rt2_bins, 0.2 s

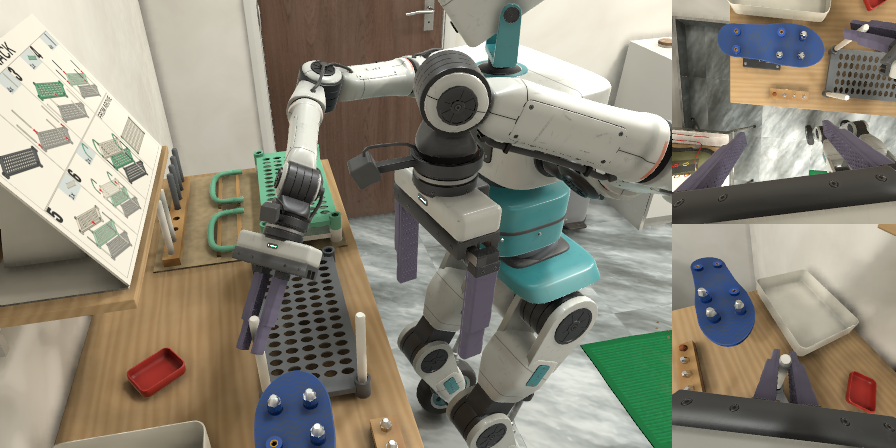R 628 194 172, 53 47 -71, 67 -75 0, 15. L 439 399 345, 0 0 -100, 0 -100 0, 128. Base. Camera 709 802 786, -29 -78 -56, -92 39 -5

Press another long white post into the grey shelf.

0 128 128 123 128 128 128 255 128 128 128 128 128 128 0 128 128 128
